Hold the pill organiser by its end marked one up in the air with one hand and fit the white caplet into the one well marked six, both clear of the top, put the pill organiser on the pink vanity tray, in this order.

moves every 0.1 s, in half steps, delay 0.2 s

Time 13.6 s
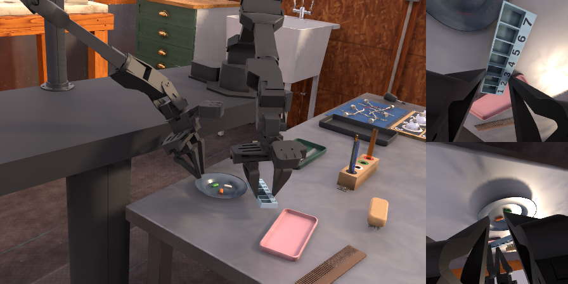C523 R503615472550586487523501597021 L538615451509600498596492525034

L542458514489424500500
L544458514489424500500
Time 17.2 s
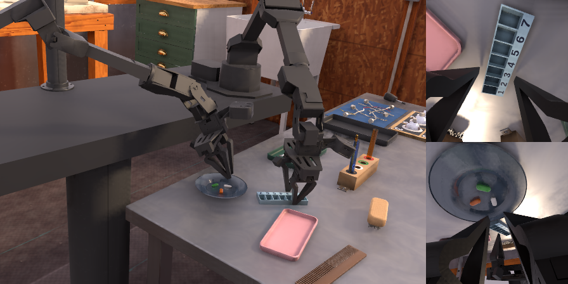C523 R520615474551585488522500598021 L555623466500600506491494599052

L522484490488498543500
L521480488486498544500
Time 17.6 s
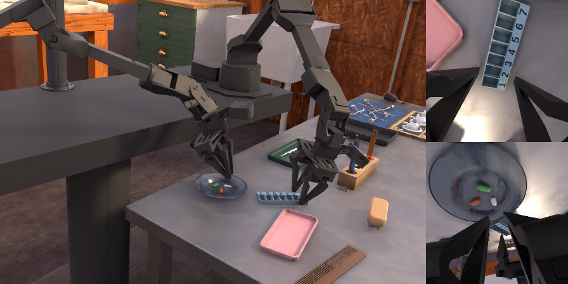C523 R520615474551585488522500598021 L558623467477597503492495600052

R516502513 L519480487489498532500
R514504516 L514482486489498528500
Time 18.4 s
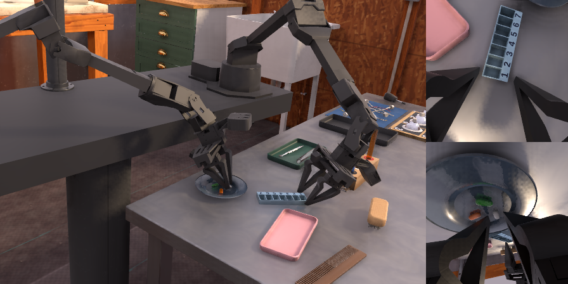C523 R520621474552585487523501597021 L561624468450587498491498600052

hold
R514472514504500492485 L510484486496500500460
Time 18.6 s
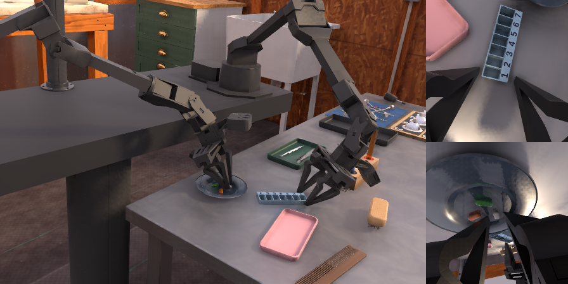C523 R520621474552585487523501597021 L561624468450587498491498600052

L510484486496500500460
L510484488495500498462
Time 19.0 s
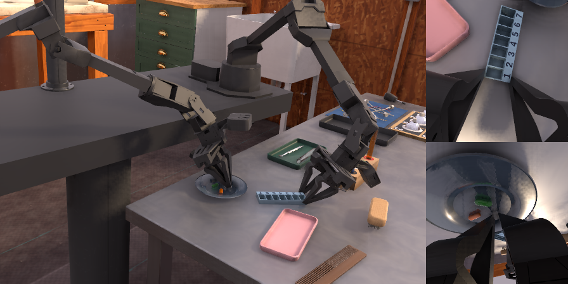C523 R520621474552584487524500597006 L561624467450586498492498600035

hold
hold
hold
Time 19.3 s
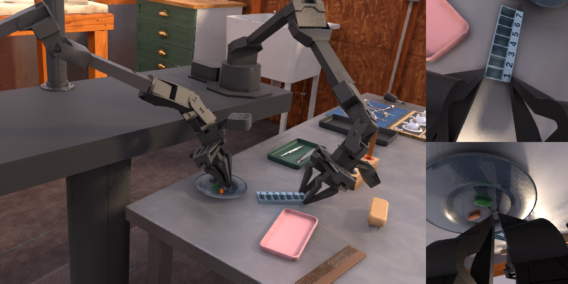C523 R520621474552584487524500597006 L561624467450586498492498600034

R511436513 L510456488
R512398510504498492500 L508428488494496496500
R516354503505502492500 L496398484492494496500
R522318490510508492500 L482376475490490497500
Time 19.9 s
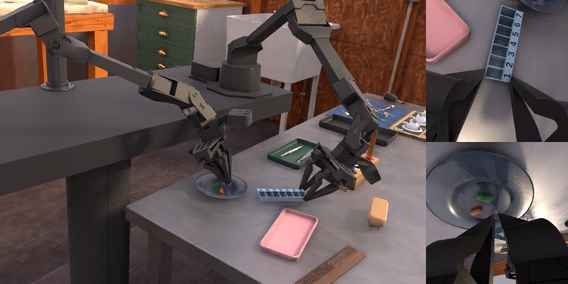C523 R520617474551585487524501597006 L561621468450586498491497600034

R513368420535550508500 L427418453492470496500
R511392408540556509500 L424434451490468497500
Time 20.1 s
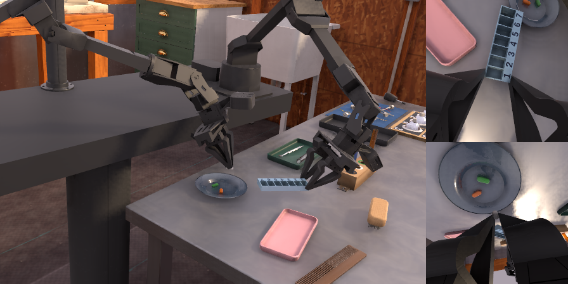C523 R519607473549586487527499596006 L560613467450587495486498599034

R505410406544560509500 L429444452491466499500
R501420410545558507500 L433450452491466499500
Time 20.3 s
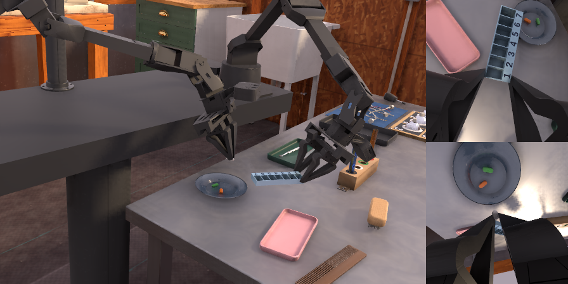C523 R519601468543589487539494592006 L554609464451587491478497597034

R503420416546558502500 L438452453491466499500
R502422420544556498500 L439454457491468499500
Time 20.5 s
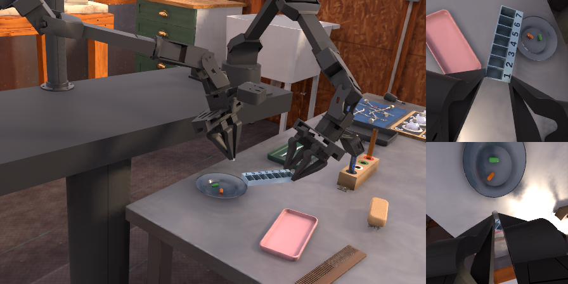C523 R518598460536593490554488583006 L548607461453587487469498595034

R504434426541552495500 L444454459491472499500
R509446433536544493500 L450454463491476499500
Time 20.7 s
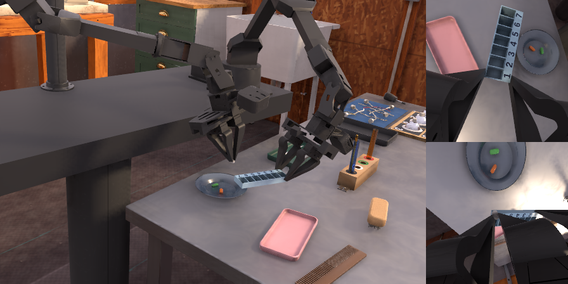C523 R518596453531595496567481572006 L544607459454587483460497592034

R517470449525532493500 L460454466491482499500
R523490466516520492500 L468456471491484499500
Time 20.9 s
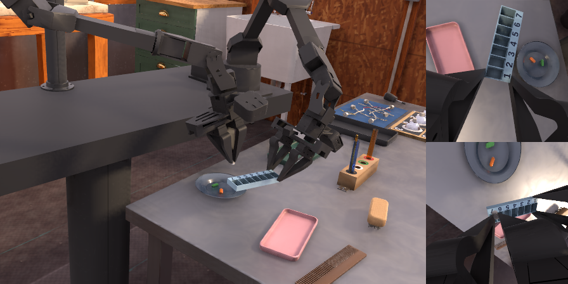C523 R517594447529596501578476558006 L539606456456587479452497588034

R523492483 L478458476
hold
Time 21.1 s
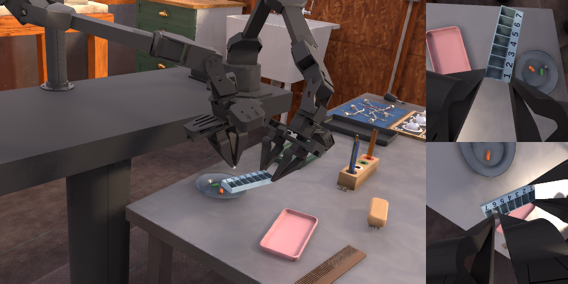C523 R517595442529595506583472548006 L536606455457587476447497585034

L494458485
R516476498502502493500
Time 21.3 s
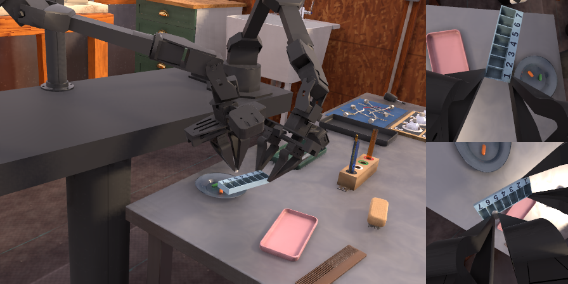C523 R518596440530595507585470544006 L534606453458587475444497583034

hold
hold
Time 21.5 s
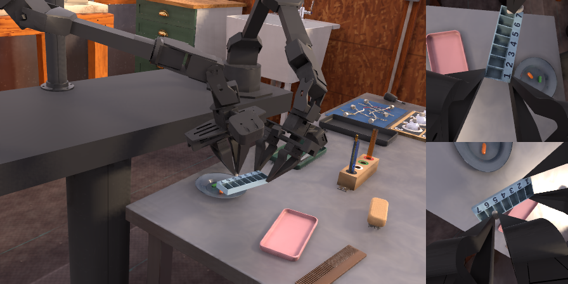C523 R518597440530595508585470544006 L533606453458587475444498583034

R511470496501498491500
R510470492501496491500
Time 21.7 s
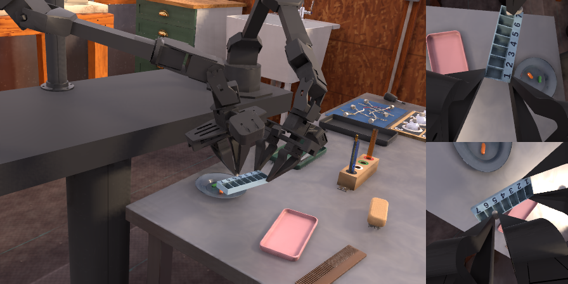C523 R519597440530595508585470544006 L533605453459587474444498583034

R508472488500494489500
R508474486500494489500
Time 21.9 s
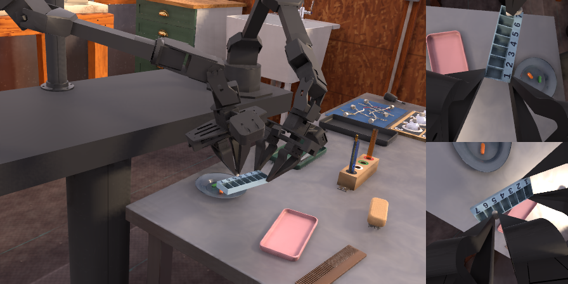C523 R519597440530595508584469544006 L533605453459587474444498583034

R508480486
R508486488501498491500
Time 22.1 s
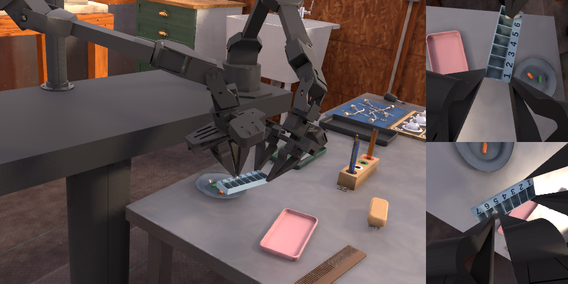C523 R519598440530595508584469545006 L533605453459587474444498583034

R508484493
R509482495
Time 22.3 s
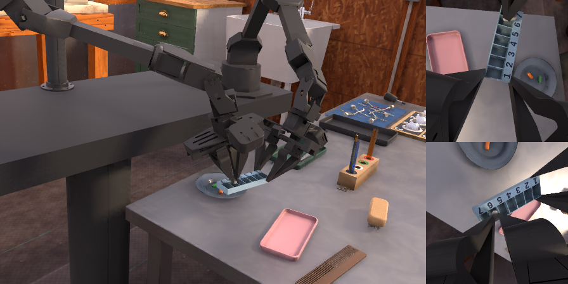C523 R518601439530595509583469547006 L533605453459587474444498583034

R509480495
R509478495
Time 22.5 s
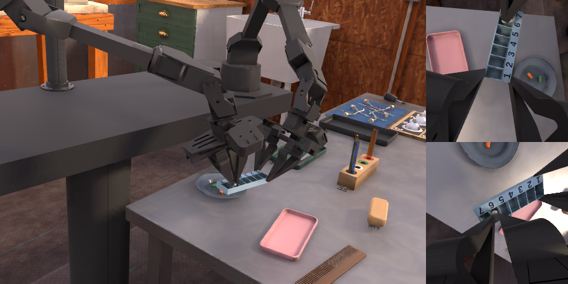C523 R518602439531595509582469547006 L533605453459587475444497583034

R509476495500500496500
hold
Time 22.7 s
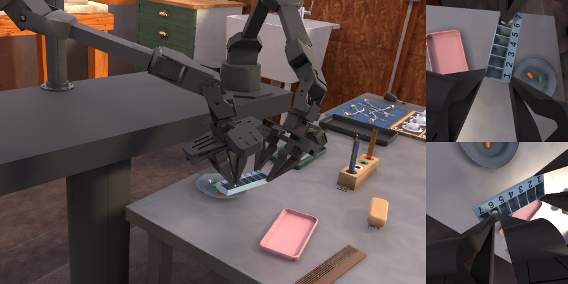C523 R518602439532594509582468547006 L533606453459587475444497583034

hold
R509476495500500496506
hold
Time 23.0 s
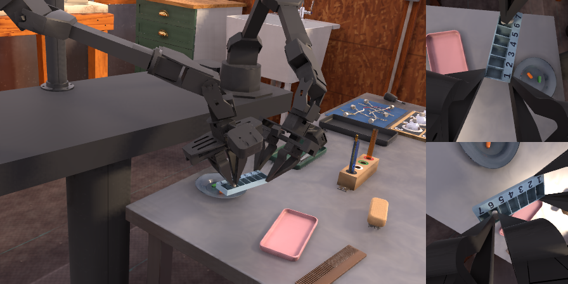C523 R518602439531595509582468547006 L533606453458587475444497583034

hold
hold
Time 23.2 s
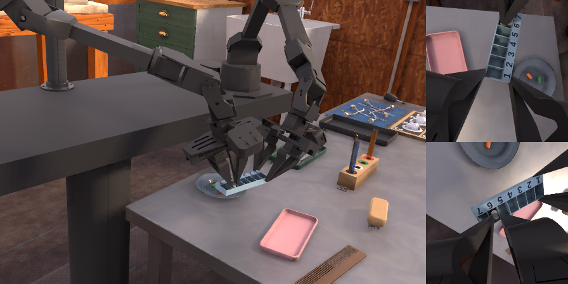C523 R518602439531595509582468547012 L532605453458587475444497583034

hold
hold
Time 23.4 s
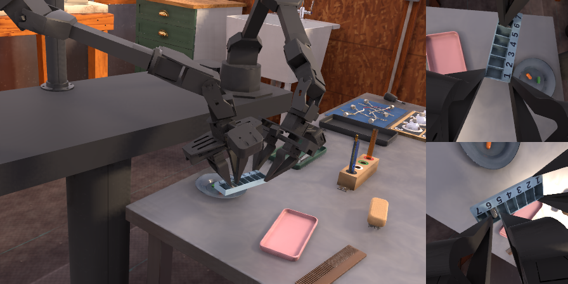C523 R518602439531595509582468547012 L532605453458587475444497583034

R503438486499500492500
R492402479500500489500 L507462485
R469374473 L518468480491490499500
R448360468 L536476471493480498500
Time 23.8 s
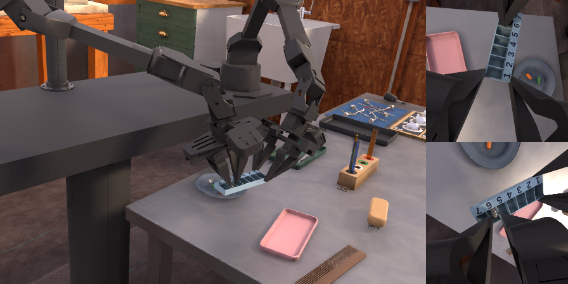C523 R518602439531595509582469548012 L532605453458587475444497583034

R426372472 L552482463491470499500
R409392480500502489500 L566486458491462499500
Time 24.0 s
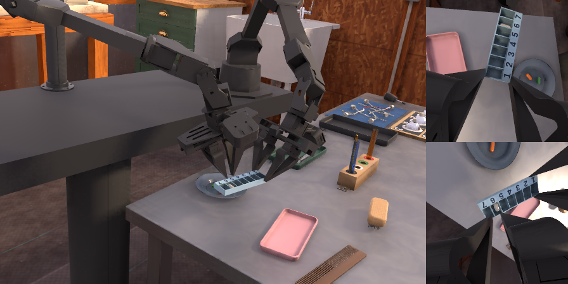C523 R514595437531595509582468548012 L532605453459587474443498582034

R401410486 L572490452491458499500
R401420488 L573490449491456499500
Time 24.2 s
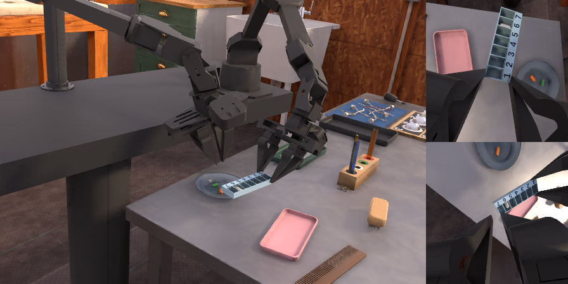C523 R508588435532594509582468548012 L536605451461587470437498578034

R413428490 L570492448490458497500
R428436491 L569498451490460497500
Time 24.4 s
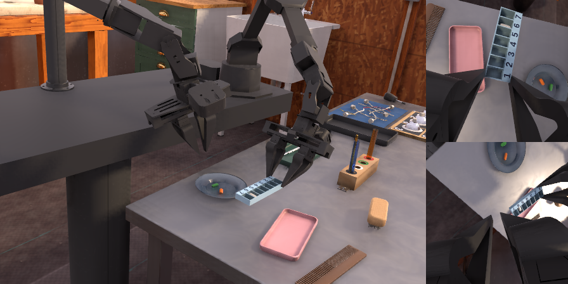C523 R501585434532594509582468547012 L540606449464587467430498572034

R455446493 L560514454490464497500
L548526463491472499500
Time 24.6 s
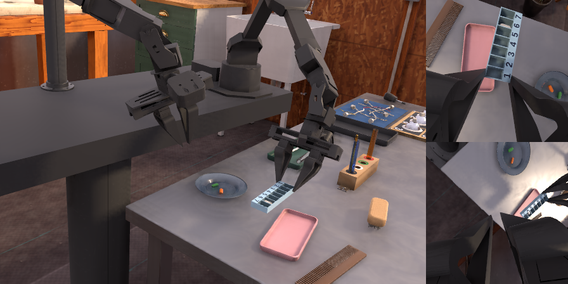C523 R492581434532594509582467547012 L546608446469587461421499561034

L534532470491482499500
L521528475491490499500
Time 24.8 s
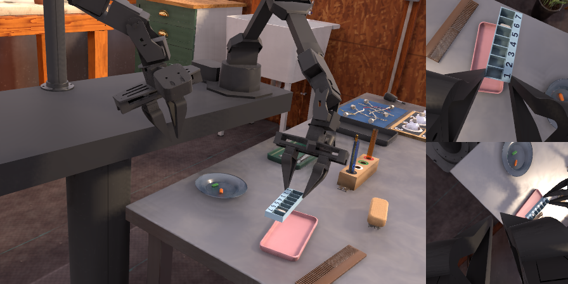C523 R488579433533594509582467547012 L550610443473587458415500553034

L514512480
hold
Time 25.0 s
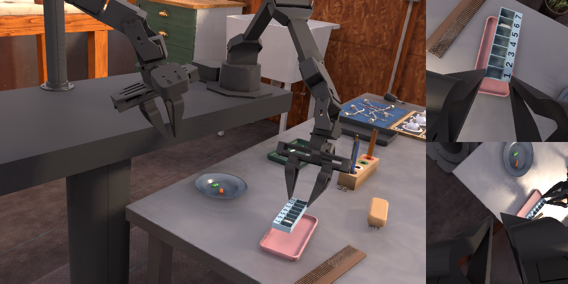C523 R487579433532594509582467547012 L552615442475586456413500550034

hold
hold
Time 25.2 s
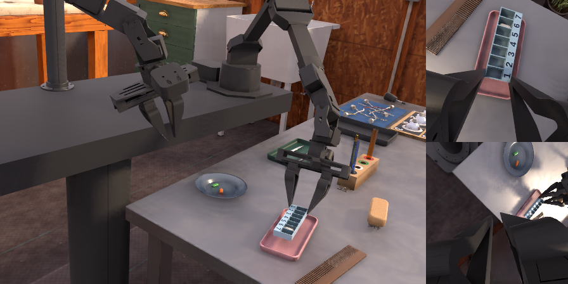C523 R487579433532594509582467547012 L552618442476586456413500549034

L509492490
L509504496496500500500
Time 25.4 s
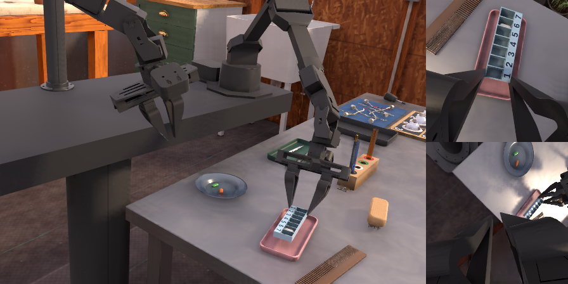C523 R487579433532594509582467547012 L552618442476586456413500549034

L510512498
L511516500
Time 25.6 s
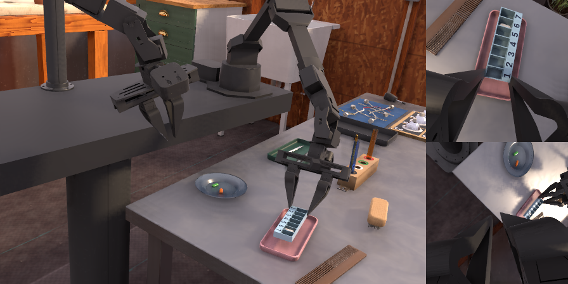C523 R487579433532594509582467547012 L552618442476586455413501549034

L511508496496498500500
L512500491
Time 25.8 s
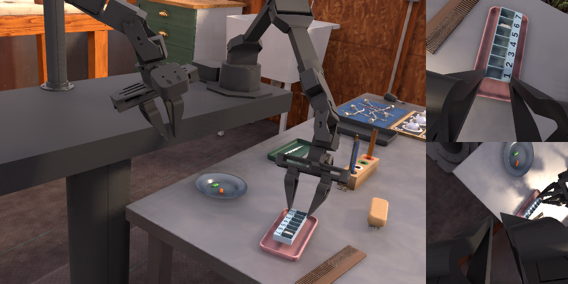C523 R487579433532594509582467547012 L552621442475586455413501549034

hold
hold
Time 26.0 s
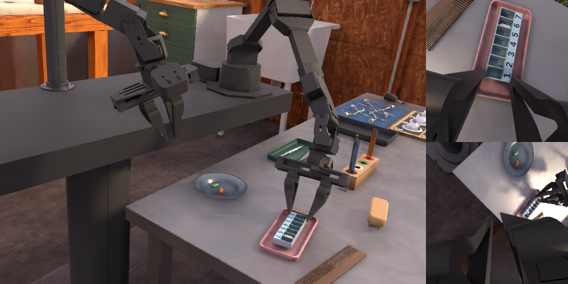C523 R487579433532594509582467547012 L552622442475586455413501549034

R507468495 L509486490
hold
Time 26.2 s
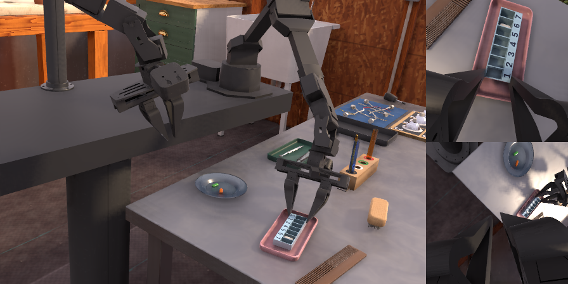C523 R487579433532594509582467547012 L552623442475586455413501549034

L509484490494498500513
hold
hold
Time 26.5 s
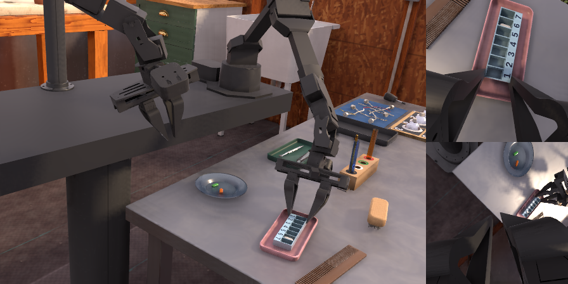C523 R487579433532594509582467547012 L552623443475586455413501549034

hold
L509480495
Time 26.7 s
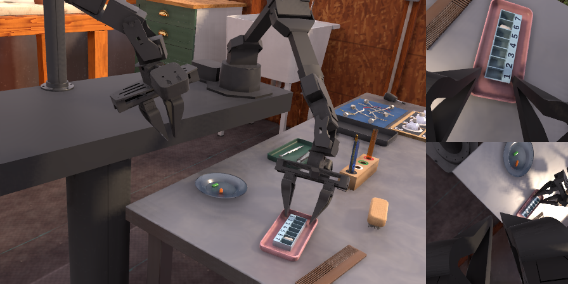C523 R487579433532594509582467547012 L552623442475585454413501549047

L511454494
L511422494495498498500
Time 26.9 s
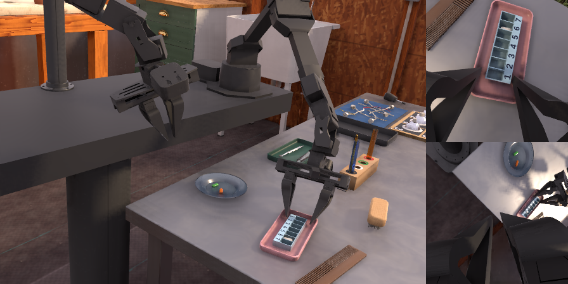C523 R487579433532594509582467547012 L552623442475585454413501549047

L513384495
L517352494
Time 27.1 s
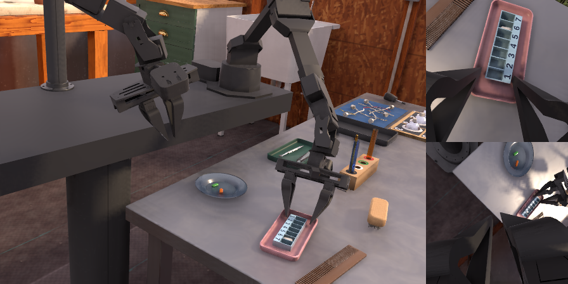C523 R487579433532594509582467547012 L552623442475585454413500549047

L522348502
L526356512
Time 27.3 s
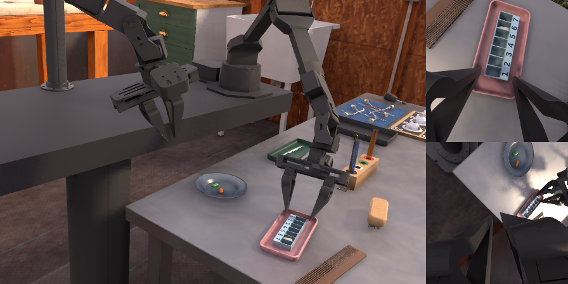C523 R487579433532594509582467547012 L552620443475586455413500549047

L527370520
L524384519
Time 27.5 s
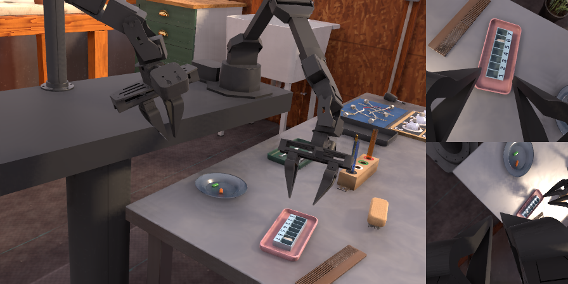C523 R487579433532594509582467547012 L553610444475586455413500549047

L518410513
L512434504
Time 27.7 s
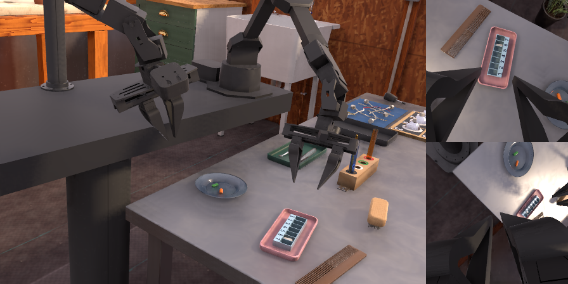C523 R487579433532594509582467547012 L554603446475586455413500549047

hold
hold
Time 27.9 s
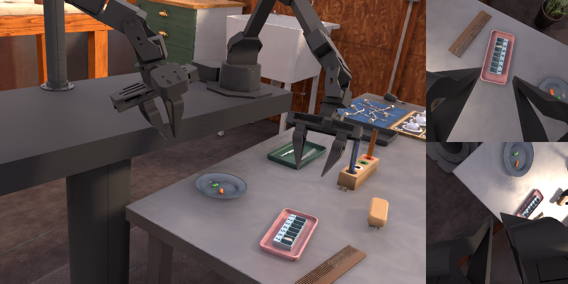C523 R487579433532594509582467547012 L555597447475586454413501549047

hold
hold
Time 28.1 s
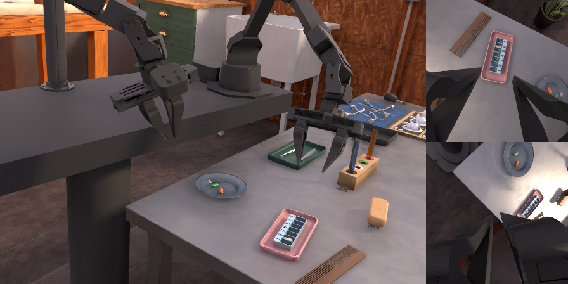C523 R487579433532594509582467547012 L555596448475586455413501549047

hold
hold
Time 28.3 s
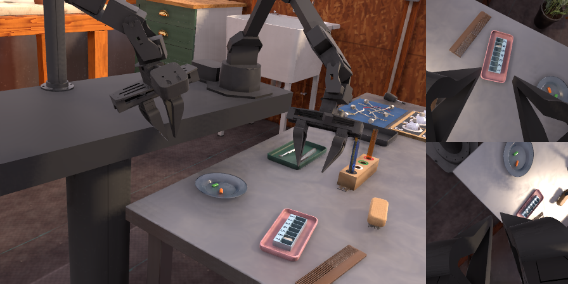C523 R487579433532594509582467547012 L555596448475586455413500549047

hold
hold
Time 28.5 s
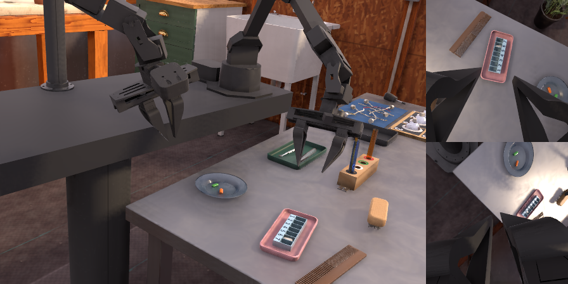C523 R487579433532594509582467547012 L555596448475586455413500549047

hold
hold
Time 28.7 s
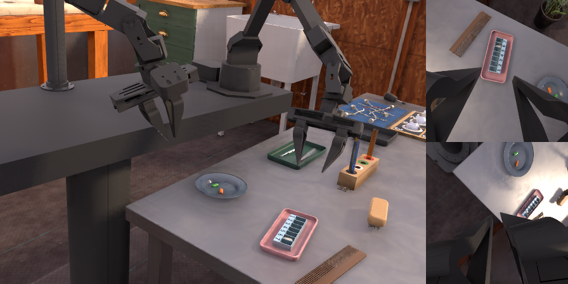C523 R487579433532594509582467547012 L555596448475586455413500549047

hold
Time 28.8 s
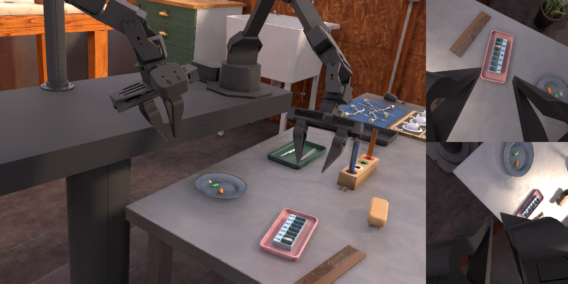C523 R487579433532594509582467547012 L555596448475586455413500549047

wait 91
R507470497
hold
hold
hold
hold
hold
hold
hold
hold
hold
hold
hold
hold
hold
hold
hold
hold
hold
hold
hold
hold
hold
hold
hold
hold
hold
hold
hold
hold
hold
hold
hold
hold
hold
hold
hold
hold
hold
hold
hold
hold
hold
hold
hold
hold
hold
hold
hold
hold
hold
done
